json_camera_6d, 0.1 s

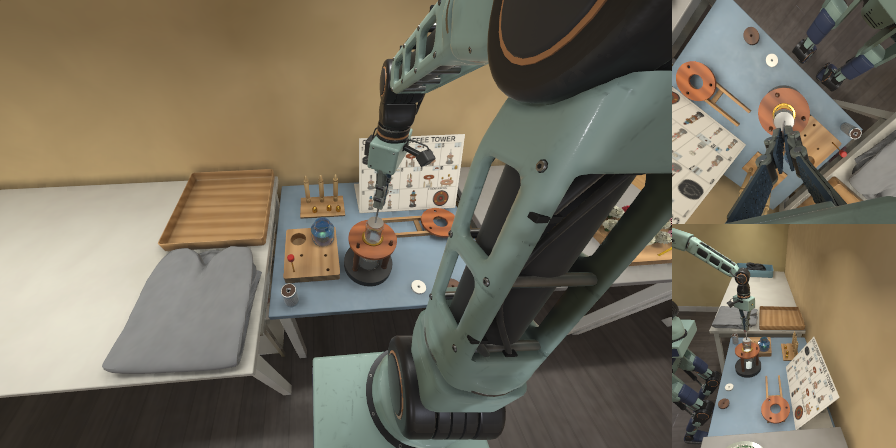R 114 -61 624, 0 65 76, -47 67 -57, 4. Base. Camera 762, 0 -65 -76
{"arm": {"position": [0.114, -0.061, 0.624], "rotation": [0.883, 0.357, -0.304, -0.469, 0.675, -0.570], "gripper": 0.004}, "base": [0.000, 0.000, 0.000]}

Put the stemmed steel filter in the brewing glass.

{"arm": {"position": [0.114, -0.061, 0.625], "rotation": [0.883, 0.357, -0.305, -0.469, 0.675, -0.570], "gripper": 0.000}, "base": [0.000, 0.000, 0.000]}
